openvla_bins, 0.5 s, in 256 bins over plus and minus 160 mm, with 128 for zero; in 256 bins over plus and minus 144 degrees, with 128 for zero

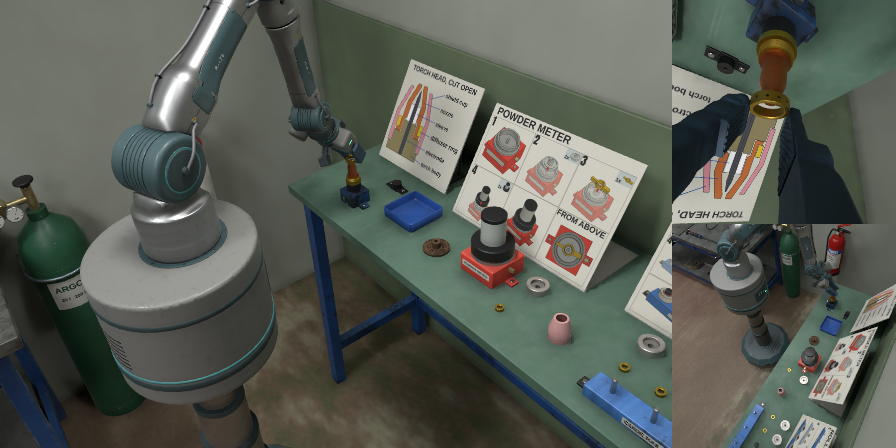R 31 -194 1715, 36 23 90, -83 -36 43, 32. Camera 1006, -11 -80 -59

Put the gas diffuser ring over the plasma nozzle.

130 143 139 128 128 128 0
